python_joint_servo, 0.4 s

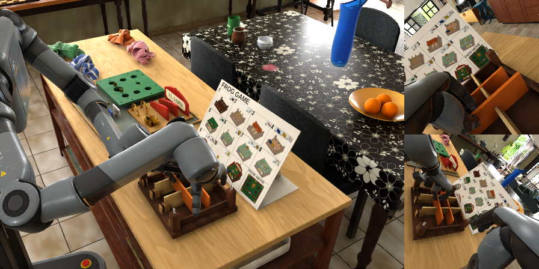R joints 14 61 6 94 91 -86 -47, 536 -427 282, -1 1 -100, 56 83 0, 96, tips 17 -13 122, 29 106 123, 6 107 125, -18 107 121. L joints 43 -2 -72 71 0 -83 89, 527 -155 107, 4 2 -100, -99 -13 -4, 1, tips 17 -37 123, 24 -55 124, 6 -53 124, -14 -43 56. Torso joints 768. Base. Camera 326 -1125 983, 23 78 -58, 96 -29 -1
right.servo_j([0.245, 1.072, 0.099, 1.641, 1.584, -1.501, -0.815])
right.gripper.move(0.096)
right.move_thumb(0.017, -0.013, 0.122)
right.move_index(0.029, 0.106, 0.123)
right.move_middle(0.006, 0.107, 0.125)
right.move_ring(-0.018, 0.107, 0.121)
left.servo_j([0.756, -0.030, -1.254, 1.245, 0.003, -1.447, 1.549])
left.gripper.move(0.001)
left.move_thumb(0.017, -0.037, 0.123)
left.move_index(0.024, -0.055, 0.124)
left.move_middle(0.006, -0.053, 0.124)
left.move_ring(-0.014, -0.043, 0.056)
torso.move(0.768)
base.move(0.000, 0.000, 0.000)

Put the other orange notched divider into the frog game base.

right.move_index(0.029, 0.106, 0.124)
left.servo_j([0.787, -0.024, -1.331, 1.183, 0.050, -1.390, 1.618])
left.gripper.move(0.000)
left.move_thumb(0.018, -0.055, 0.117)
left.move_index(0.023, -0.047, 0.121)
left.move_middle(0.006, -0.043, 0.118)
